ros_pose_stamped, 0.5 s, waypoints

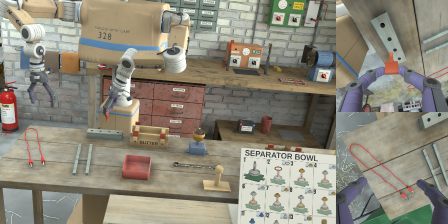R 370 -262 200, 0 10 -99, 29 95 9, 93, tips 0 -55 146, 0 55 146. L 234 -5 143, -4 -36 -93, 98 -20 4, 20, tips 0 18 146, 0 -19 146. Base. Camera 1764 449 812, -92 -10 -38, -14 99 9
right_pose: {position: {x: 0.3701, y: -0.2624, z: 0.1999}, orientation: {x: -0.145, y: -0.988, z: -0.049, w: 0.009}}
right_gripper: {position: 0.0933}
right_thumb: {thumb_x: 0.0000, thumb_y: -0.0552, thumb_z: 0.1458}
right_index: {index_x: 0.0000, index_y: 0.0547, index_z: 0.1461}
left_pose: {position: {x: 0.2339, y: -0.0049, z: 0.1430}, orientation: {x: 0.764, y: 0.618, z: -0.133, w: 0.131}}
left_gripper: {position: 0.0205}
left_thumb: {thumb_x: 0.0000, thumb_y: 0.0185, thumb_z: 0.1458}
left_index: {index_x: 0.0000, index_y: -0.0186, index_z: 0.1459}
base: {forward: 0.0000, left: 0.0000, turn_left: 0.000}

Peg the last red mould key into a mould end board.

right_pose: {position: {x: 0.3699, y: -0.2620, z: 0.2002}, orientation: {x: -0.145, y: -0.988, z: -0.049, w: 0.009}}
right_gripper: {position: 0.0934}
right_thumb: {thumb_x: 0.0000, thumb_y: -0.0558, thumb_z: 0.1457}
right_index: {index_x: 0.0000, index_y: 0.0548, index_z: 0.1460}
left_pose: {position: {x: 0.2013, y: 0.1308, z: 0.1590}, orientation: {x: 0.909, y: 0.382, z: -0.151, w: 0.062}}
left_gripper: {position: 0.0058}
left_thumb: {thumb_x: 0.0000, thumb_y: 0.0065, thumb_z: 0.1414}
left_index: {index_x: 0.0000, index_y: 0.0001, index_z: 0.1390}
